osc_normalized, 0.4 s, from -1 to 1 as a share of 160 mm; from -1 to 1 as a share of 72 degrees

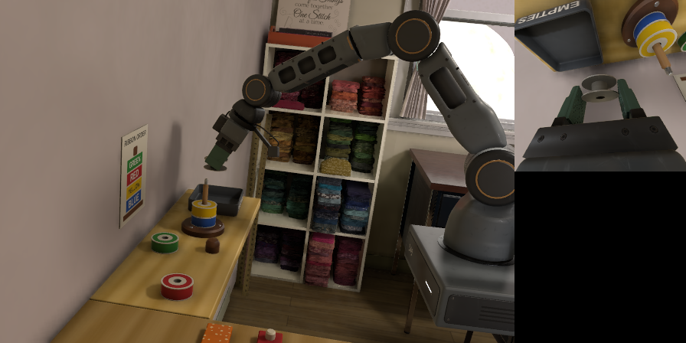R 634 -131 138, 47 -2 -88, 4 100 0, 53. Camera 478 1049 457, 5 -96 -28, -99 -8 9

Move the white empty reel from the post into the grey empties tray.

[-0.015, -0.336, -0.332, 0.003, 0.000, 0.014, -0.07]
